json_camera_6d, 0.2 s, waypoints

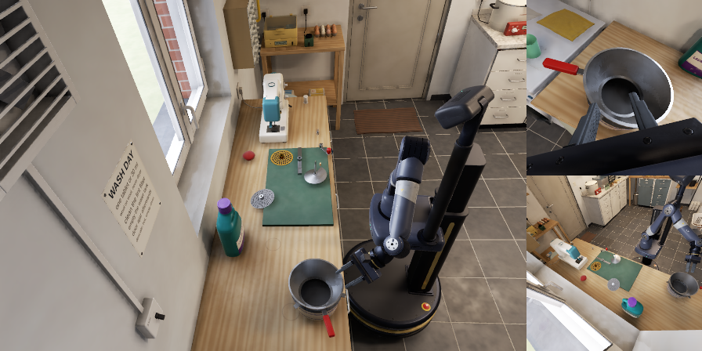R 290 370 1266, -71 59 39, -52 -81 28, 46. Base. Camera 1371, -10 -71 -70
{"arm": {"position": [0.290, 0.370, 1.266], "rotation": [-0.483, 0.002, -0.876, -0.519, -0.806, 0.284], "gripper": 0.046}, "base": [0.000, 0.000, 0.000]}

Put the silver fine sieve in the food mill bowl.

{"arm": {"position": [0.287, 0.324, 1.290], "rotation": [-0.571, -0.019, -0.820, -0.451, -0.828, 0.333], "gripper": 0.046}, "base": [0.000, 0.000, 0.000]}
